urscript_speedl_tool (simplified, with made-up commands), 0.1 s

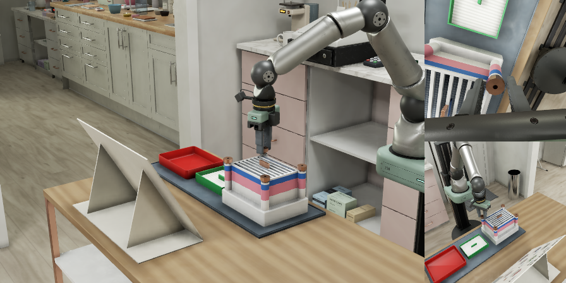R 139 617 1713, 0 100 0, 57 0 82, 33. Base. Camera 771, -1 33 94, 100 2 0

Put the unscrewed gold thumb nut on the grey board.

speedl(in_tool([-0.003, -0.003, 0.000, 0.00, 0.00, -0.23]), a=5)
rq_move(255)
set_base([0.000, 0.000, 0.00])
